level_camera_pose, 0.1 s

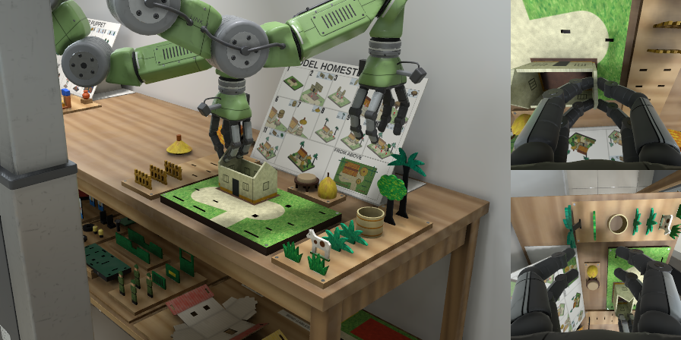R 244 347 1135, 0 100 0, -73 0 -69, 58, tips 18 -37 147, 18 36 147, -18 36 147, -18 -36 147. L -57 452 1294, -4 100 6, -68 -7 73, 0, tips 19 6 145, 18 -8 146, -18 -8 146, -18 7 145. Base. Camera 535, 0 35 93, 100 0 0
R561587534500600500427500431058t500500500i500500500m500500500r500500500 L486613573496600506432493573000t500500500i500500500m500500500r500500500 B500500500

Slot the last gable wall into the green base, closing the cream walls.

L486614573496600506432493573000t500477486i500535475m500535476r500468480
